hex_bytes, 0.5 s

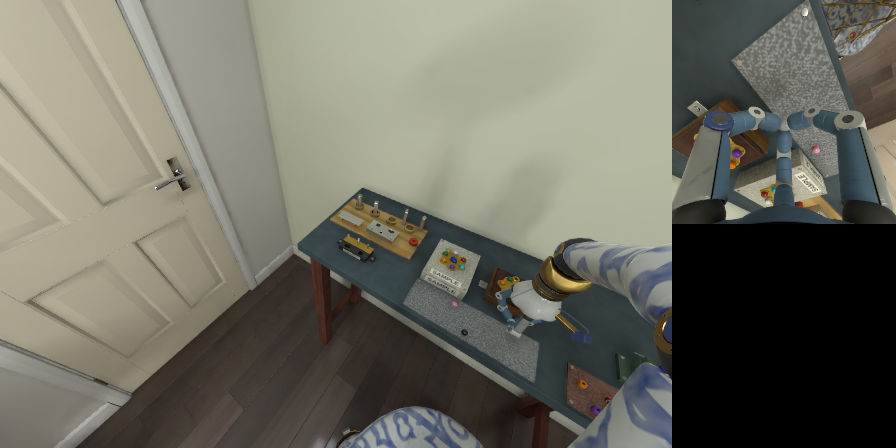R 439 588 266, -1 100 0, -99 0 15, 9, tips 0 -12 132, 12 6 133, -11 6 132. Base. Camera 647, 0 69 73, 100 0 0

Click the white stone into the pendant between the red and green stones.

3C855B7C17EA7F678CFFF8008277E67CD7E57D38267E67D9800800800
